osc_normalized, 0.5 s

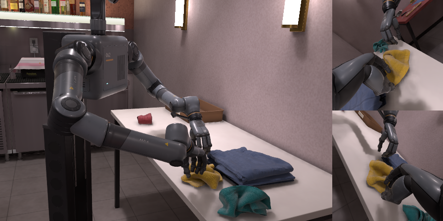R 502 -121 871, 5 13 -99, 36 92 14, 22, tips 17 28 124, 25 66 125, 6 66 125, -14 67 121. L 483 79 874, 8 -9 -99, -62 78 -12, 30, tips 17 -24 123, 26 -70 124, 6 -70 125, -15 -71 121. Base. Camera 701 -1130 1367, -28 93 -25, 95 30 4

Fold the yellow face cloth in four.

[0.021, 0.062, -0.231, -0.041, 0.007, 0.015, 0.55, 0.000, 0.000, 0.000, 0.000, 0.000, 0.000, 0.000, 0.000, 0.000, 0.000, 0.000, 0.000, 0.048, -0.043, -0.210, 0.025, 0.022, 0.001, 0.40, 0.000, 0.000, 0.000, 0.000, 0.000, 0.000, 0.000, 0.000, 0.000, 0.000, 0.000, 0.000, 0.000, 0.000, 0.000]
